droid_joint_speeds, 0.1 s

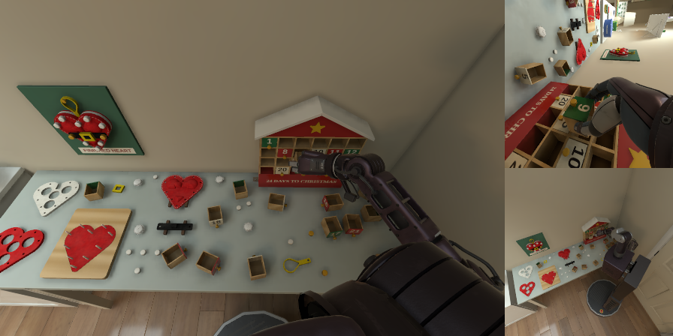R joints -18 43 19 111 -113 48 96, 435 -362 991, 63 -32 -71, 45 89 0, 41, tips 13 13 105, 20 66 105, 5 66 105, -8 35 48, -18 34 43. Torso joints 806. Base. Head -26 52. Camera 118 -36 1521, 56 -27 -78, -44 -90 0

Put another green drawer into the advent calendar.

[0.06, 0.08, -0.06, -0.08, 0.06, 0.03, -0.09, 0.68, 0.000, 0.000, 0.000, 0.000, 0.000, 0.000, 0.000, 0.000, 0.000, 0.000, 0.000, 0.000, 0.000, 0.000, 0.000, 0.000, 0.000, 0.000, 0.00, 0.00, 0.00]
